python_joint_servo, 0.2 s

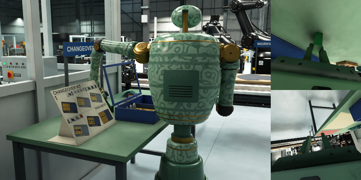R joints 3 -1 -15 131 28 -94 28, 458 -129 146, 74 20 -64, -25 97 2, 36. L joints -44 110 -28 85 7 48 18, 276 539 40, 25 -46 -85, 88 48 0, 22. Torso joints 375. Base. Camera -1544 -123 504, 95 25 -17, 25 -97 -1
right.servo_j([0.049, -0.014, -0.260, 2.284, 0.483, -1.639, 0.491])
right.gripper.move(0.036)
left.servo_j([-0.776, 1.926, -0.487, 1.487, 0.126, 0.843, 0.321])
left.gripper.move(0.022)
torso.move(0.375)
base.move(0.000, 0.000, 0.000)

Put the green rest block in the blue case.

left.servo_j([-0.760, 1.930, -0.504, 1.494, 0.130, 0.844, 0.318])
left.gripper.move(0.000)
